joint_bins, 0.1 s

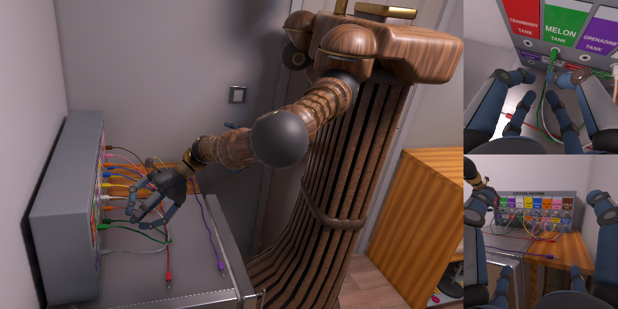R joints 5 -59 10 126 134 -52 4, 319 -180 155, 88 45 17, 44 -59 -68, 195, tips 0 -110 179, 109 0 179, 0 109 179, -109 0 179. L joints 61 92 -124 132 20 -83 -105, 641 374 179, 66 36 -66, 74 -40 54, 34, tips 0 27 179, 27 0 179, 0 -27 179, -26 0 179. Torso joints 442. Base. Camera 485 1170 810, -11 -88 -45, -99 7 10

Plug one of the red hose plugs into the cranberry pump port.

128 128 128 128 128 128 128 255 128 128 128 128 128 128 128 128 128 128 128 128 124 122 131 127 134 113 136 44 128 128 128 128 128 128 128 128 128 128 128 128 128 128 128 128
